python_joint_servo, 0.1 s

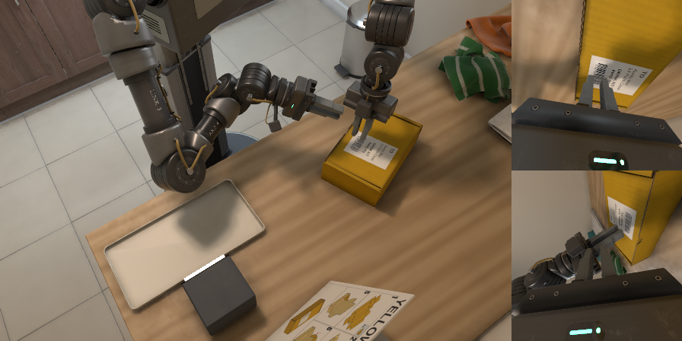R joints 38 24 -91 132 73 -58 -86, 496 -45 1040, 86 42 -29, -31 -2 -95, 14. L joints 94 3 -109 79 -60 9 82, 553 -14 971, 1 -21 -98, 100 5 0, 13. Torso joints 816. Base. Camera 789 -677 1825, -37 41 -83, 79 61 -5
right.servo_j([0.663, 0.416, -1.586, 2.296, 1.268, -1.004, -1.499])
right.gripper.move(0.014)
left.servo_j([1.638, 0.052, -1.905, 1.386, -1.043, 0.159, 1.423])
left.gripper.move(0.013)
torso.move(0.816)
base.move(0.000, 0.000, 0.000)

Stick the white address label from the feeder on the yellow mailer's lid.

left.servo_j([1.638, 0.052, -1.905, 1.385, -1.044, 0.161, 1.421])
